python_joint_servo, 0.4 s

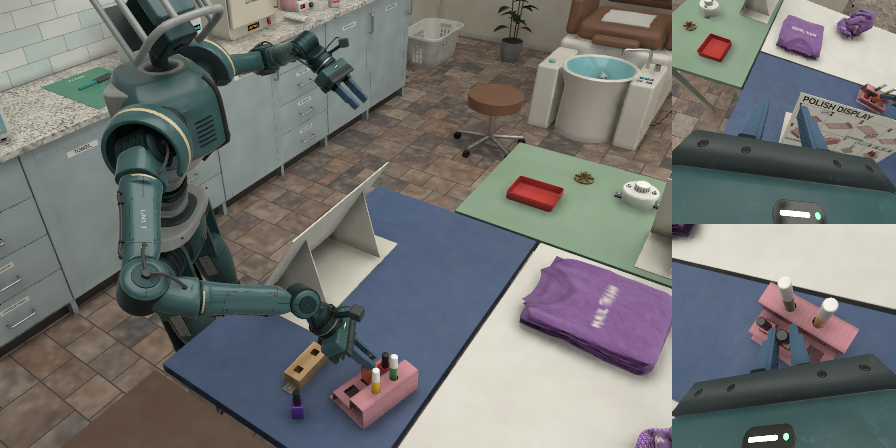R joints 26 67 -49 93 -139 36 40, 526 -427 896, 65 -3 -76, -4 -100 0, 15. L joints 51 66 -33 132 -116 69 32, 474 216 1194, 71 -34 -61, -43 -90 0, 40. Torso joints 496. Base. Camera 535 -1245 1841, -7 81 -59, 100 8 -2
right.servo_j([0.452, 1.170, -0.851, 1.632, -2.429, 0.637, 0.697])
right.gripper.move(0.015)
left.servo_j([0.881, 1.157, -0.583, 2.300, -2.021, 1.210, 0.552])
left.gripper.move(0.040)
torso.move(0.496)
base.move(0.000, 0.000, 0.000)

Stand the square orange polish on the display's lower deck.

right.servo_j([0.444, 1.148, -0.854, 1.602, -2.444, 0.620, 0.694])
right.gripper.move(0.000)
